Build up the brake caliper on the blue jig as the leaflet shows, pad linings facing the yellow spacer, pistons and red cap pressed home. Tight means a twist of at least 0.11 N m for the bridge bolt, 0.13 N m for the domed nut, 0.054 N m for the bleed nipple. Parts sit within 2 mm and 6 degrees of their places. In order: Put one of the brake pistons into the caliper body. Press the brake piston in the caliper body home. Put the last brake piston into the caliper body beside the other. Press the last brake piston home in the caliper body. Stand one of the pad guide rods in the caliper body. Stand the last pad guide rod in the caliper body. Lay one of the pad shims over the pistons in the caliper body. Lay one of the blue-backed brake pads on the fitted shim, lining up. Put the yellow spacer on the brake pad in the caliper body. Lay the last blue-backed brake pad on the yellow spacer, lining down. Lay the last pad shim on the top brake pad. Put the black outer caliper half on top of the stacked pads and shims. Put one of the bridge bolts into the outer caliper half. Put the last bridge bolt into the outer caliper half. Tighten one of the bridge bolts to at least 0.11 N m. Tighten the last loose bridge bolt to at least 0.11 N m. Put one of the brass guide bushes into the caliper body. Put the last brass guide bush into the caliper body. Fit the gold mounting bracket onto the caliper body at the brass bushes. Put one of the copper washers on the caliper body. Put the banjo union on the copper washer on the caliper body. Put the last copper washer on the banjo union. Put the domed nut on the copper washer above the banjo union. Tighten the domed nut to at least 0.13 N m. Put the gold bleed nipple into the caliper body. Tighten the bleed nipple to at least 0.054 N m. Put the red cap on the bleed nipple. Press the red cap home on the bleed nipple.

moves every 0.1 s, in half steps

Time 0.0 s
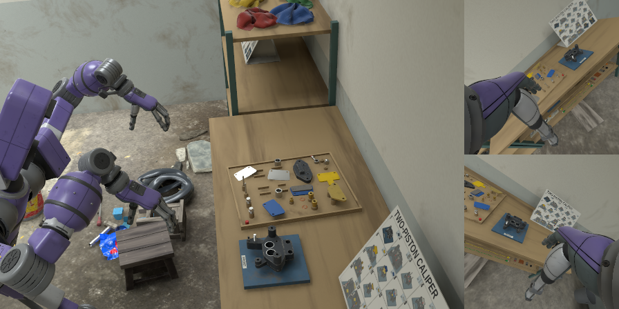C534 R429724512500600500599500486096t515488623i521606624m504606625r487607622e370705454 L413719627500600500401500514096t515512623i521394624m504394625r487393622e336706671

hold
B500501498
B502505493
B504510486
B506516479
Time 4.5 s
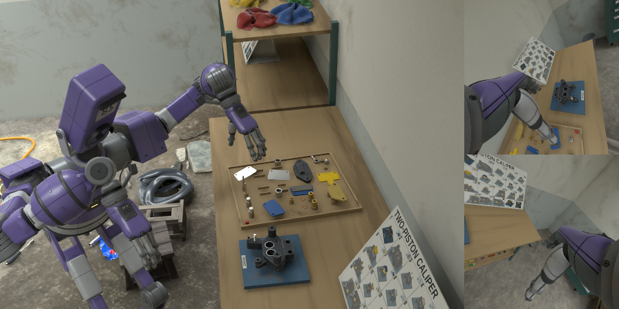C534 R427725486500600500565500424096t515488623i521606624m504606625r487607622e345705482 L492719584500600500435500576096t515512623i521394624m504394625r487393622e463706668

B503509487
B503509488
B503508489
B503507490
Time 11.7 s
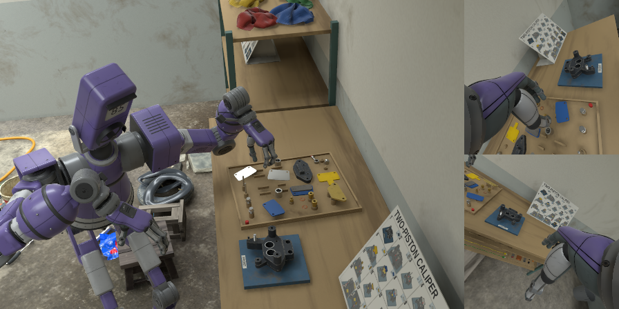C534 R424732500500600500599500486096t515488623i521606624m504606625r487607622e335716486 L506751612502600497426503567038t515480624i524428625m506426625r490460566e468762667

L561572559502486498500t500501500i500498500m500500501e429516550
L556580550502488498500e439526529
L547592541500490498500t500501500e441538513
L531598527
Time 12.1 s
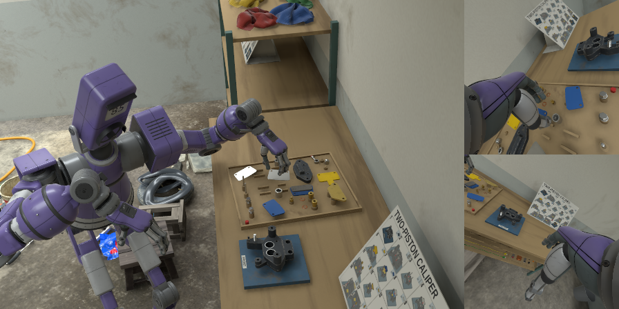C534 R424732500501600500599500486096t515488623i521606624m504606625r487607622e335716486 L517768623502600498421503561039t515480624i524426625m506426626r490460566e455767674

L518592514500496498500
L507570505
L502544500
L500524498
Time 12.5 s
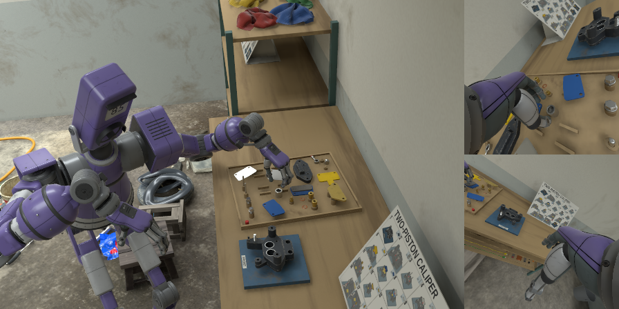C534 R424732500500600500599500486096t515488623i521606624m504606625r487607622e335716486 L518781624503600498420504560039t515480624i524426625m506426626r490460566e447773674

L500510498
L500504500
hold
hold
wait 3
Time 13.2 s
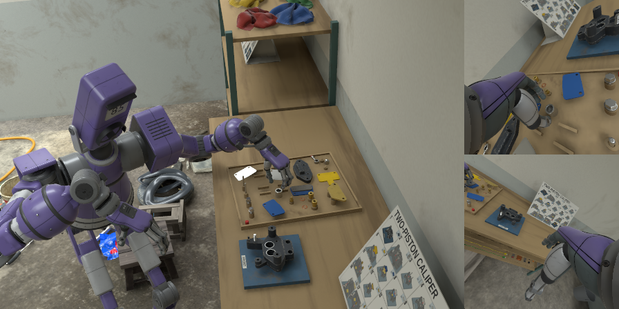C534 R424732500500600500599500486096t515488623i521606624m504606625r487607622e335716486 L518782624503600498420504560039t515480624i524426625m506426626r490460566e446774674

L501508492
L500518486500502502500
L499524490
L500526496500502500500
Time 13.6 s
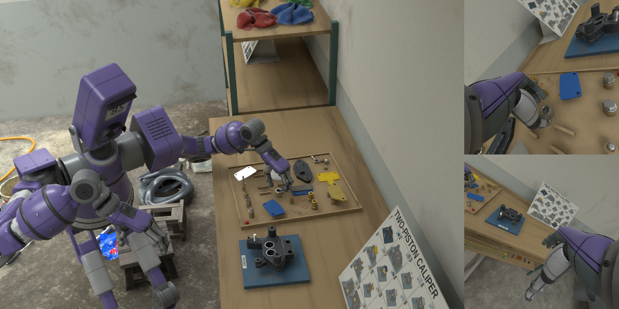C534 R424732500500600500599500486096t515488623i521606624m504606625r487607622e335716486 L518786622502600498421503561039t515480624i524426625m506426626r490460566e446775674

L500526500
L500524500
L500514500
hold
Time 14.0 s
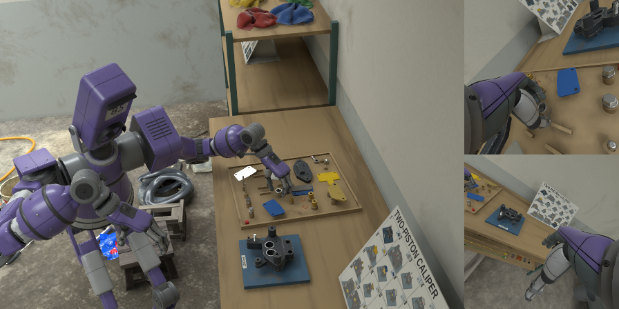C534 R424732500500600500599500486096t515488623i521606624m504606625r487607622e335716486 L518790622503600498421503561039t515480624i524426625m506426626r490460566e443776673

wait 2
Lt500495500i500504500m500506499
hold
Li500504500
Lt500496500i500504500m500505500
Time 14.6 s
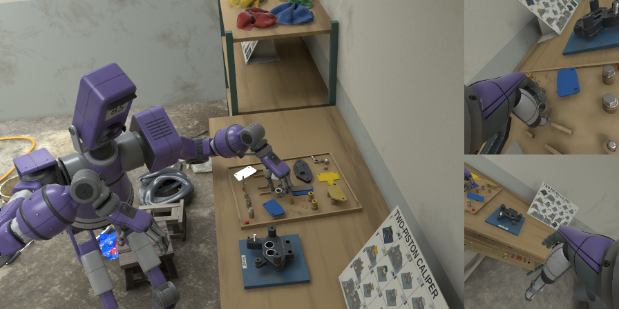C534 R424732500500600500599500486096t515488623i521606624m504606625r487607622e335716486 L518790622503600498421503561030t515475624i524430625m506432625r490460566e443776673

Li500504500m500504500
Lt500497500i500504500m500504500
Lt500496500i500504500m500505500
Li500504500
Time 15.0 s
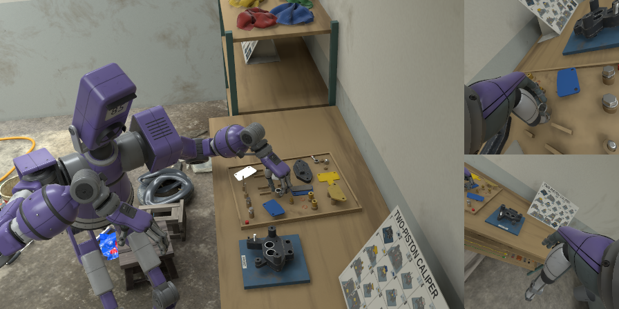C534 R424732500500600500599500486096t515488623i521606624m504606625r487607622e335716486 L518790622503600498421503561022t515472624i524435625m506436625r490460566e443776673

Lt500501500i500504500m500499500
Li500504500m500499500
Li500504500
Lt500496499i500501499m500502499
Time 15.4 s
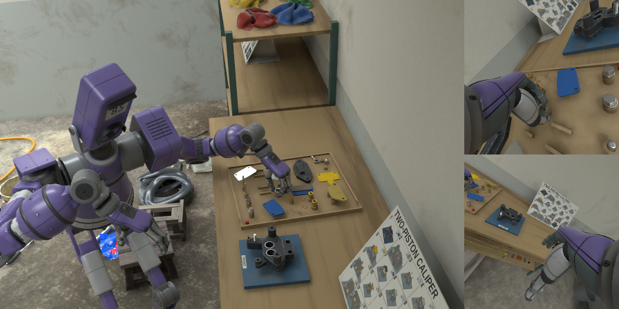C534 R424732500500600500599500486096t515488623i521606624m504606625r487607622e335716486 L518790622503600498421503561022t515474624i524439625m506435626r490460566e443776673

Lt501490498i499502499m500505498r500500498
Lr500500497
L500496500i499503499
L500488500t500491498i499505499m500505499r500500497
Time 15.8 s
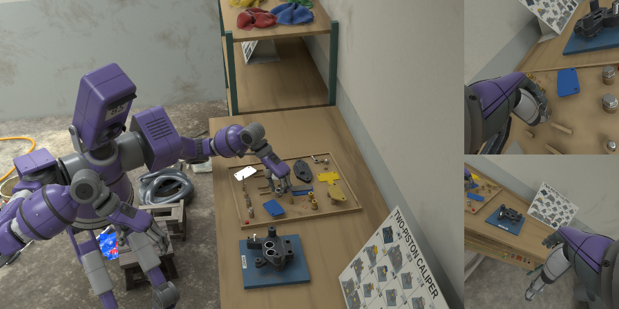C534 R424732500500600500599500486096t515488623i521606624m504606625r487607622e335716486 L518789622503600498421503561019t515471624i523438625m506437625r490460563e443776673

L500480500t500489497i499506498m500506498r500500497
L500476500
L500478500t501488497r500499497
L500486500t501487497i499506499m499507498
